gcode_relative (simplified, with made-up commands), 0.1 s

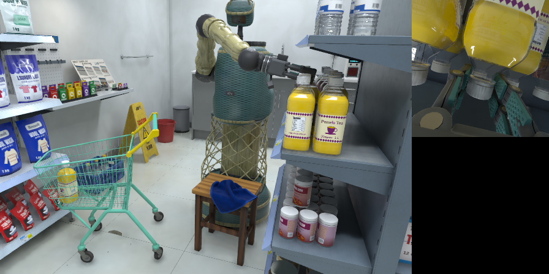R 805 492 1107, -7 98 -20, -100 -7 0, 40. Base. Camera 1953 557 1195, -89 -36 -29, -38 92 2

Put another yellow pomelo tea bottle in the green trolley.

G91 G1 X0.6 Y-9.4 Z1.5 A0.0 B0.0 C0.0 S30.1
